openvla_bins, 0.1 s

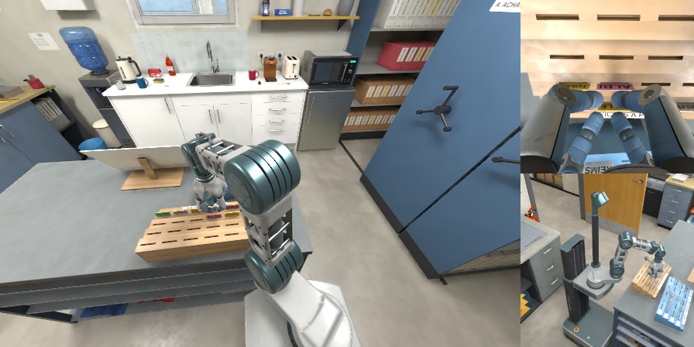R -176 124 686, 0 71 70, -80 -42 44, 21, tips 0 -20 157, 20 0 157, 0 20 157, -20 0 157. Base. Camera 704, 0 -72 -70

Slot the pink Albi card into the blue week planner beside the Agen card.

126 132 128 128 128 128 34 128 128 128 128 128 128 128 128 128 128 128 128 128 128 128
